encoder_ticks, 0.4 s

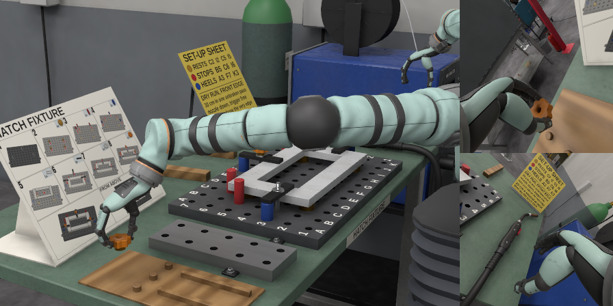R joints 31 130 -36 122 110 -38 42, 411 -439 187, 0 0 -100, 100 -8 0, 64, tips 13 1 104, 18 78 105, 3 77 105. L joints 69 86 -78 66 87 -77 104, 516 653 71, 1 0 -100, -27 -96 0, 32, tips 13 -18 104, 20 -61 105, 5 -62 105. Torso joints 250. Base. Camera -351 1454 623, 58 -75 -32, -79 -61 0
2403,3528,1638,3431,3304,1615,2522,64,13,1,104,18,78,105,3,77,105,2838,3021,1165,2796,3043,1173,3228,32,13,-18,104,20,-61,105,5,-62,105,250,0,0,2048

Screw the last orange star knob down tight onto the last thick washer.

2400,3525,1640,3430,3300,1615,2525,64,13,0,104,18,78,105,3,77,105,2909,3106,1164,3025,3078,1053,3328,17,15,-45,95,18,-46,101,5,-47,100,251,0,0,2048
